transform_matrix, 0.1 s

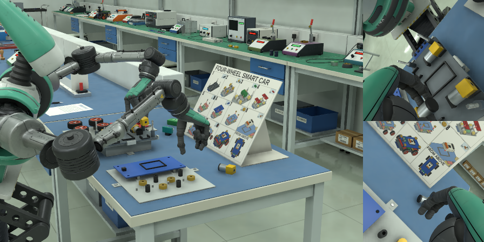R 611 -185 98, -1 0 -100, 86 50 -1, 49, tips 15 15 125, 23 79 126, 7 79 125, -10 41 65, -22 39 59. L 492 130 112, 21 -21 -96, 94 30 14, 19, tips 15 -29 125, 24 -62 125, 6 -62 126, -10 -43 56, -22 -42 51. Base. Camera 335 -1601 583, 17 95 -27, 98 -17 -1
right matrix: -0.503 0.864 -0.014 0.611 0.864 0.503 0.002 -0.185 0.009 -0.011 -1.000 0.098; gripper: 0.049; thumb: 0.015 0.015 0.125; index: 0.023 0.079 0.126; middle: 0.007 0.079 0.125; ring: -0.010 0.041 0.065; little: -0.022 0.039 0.059
left matrix: -0.255 0.945 0.206 0.492 0.932 0.297 -0.206 0.130 -0.256 0.140 -0.956 0.112; gripper: 0.019; thumb: 0.015 -0.029 0.125; index: 0.024 -0.062 0.125; middle: 0.006 -0.062 0.126; ring: -0.010 -0.043 0.056; little: -0.022 -0.042 0.051
base: 0.000 0.000 0.000

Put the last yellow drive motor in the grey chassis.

right matrix: -0.612 0.791 -0.005 0.670 0.791 0.612 0.008 -0.162 0.009 0.001 -1.000 0.077; ring: -0.010 0.041 0.066; little: -0.021 0.039 0.059
left matrix: -0.250 0.945 0.210 0.492 0.934 0.293 -0.207 0.128 -0.257 0.144 -0.956 0.090; gripper: 0.004; thumb: 0.016 -0.044 0.120; index: 0.023 -0.056 0.123; middle: 0.006 -0.053 0.122; ring: -0.011 -0.042 0.056; little: -0.021 -0.041 0.052
